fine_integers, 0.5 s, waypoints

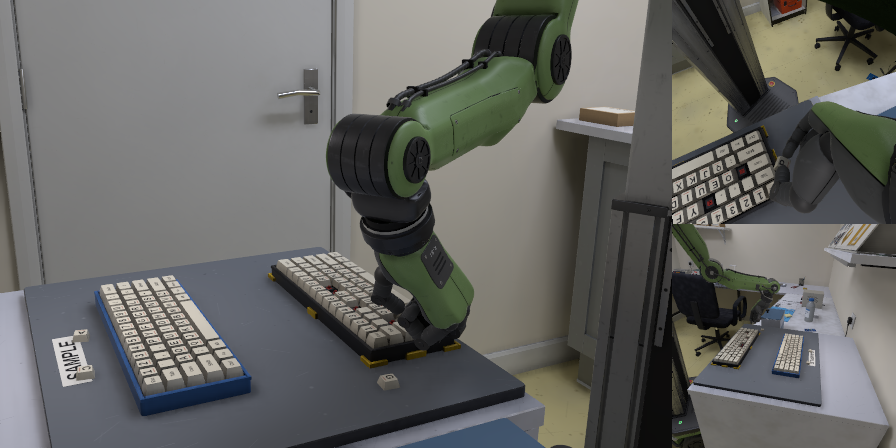R 404 -185 59, -27 -58 -77, -35 80 -48, 5, tips 18 31 106, 18 58 108, 7 44 68, -10 42 61. Base. Camera 995 185 364, -76 -59 -28, -62 78 1
40415,-18533,5948,3650,-26254,8052,543,1753,3062,10640,1828,5817,10785,676,4392,6829,-1035,4159,6052,0,0,0

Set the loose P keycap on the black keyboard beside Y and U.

40249,-19998,6691,-1525,-26143,9228,331,1736,3183,10602,1819,5544,10632,671,4392,6818,-1033,4161,6043,4,0,-1
